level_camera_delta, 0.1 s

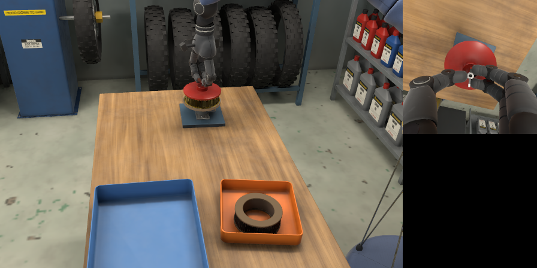R 23 666 1289, 0 100 0, -38 0 93, 6, tips 0 -16 159, 15 12 160, -15 11 160. Camera 805, 1 56 83, 100 -3 0

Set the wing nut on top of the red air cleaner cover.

R501504499500500500494t500502499i500497498m500497499
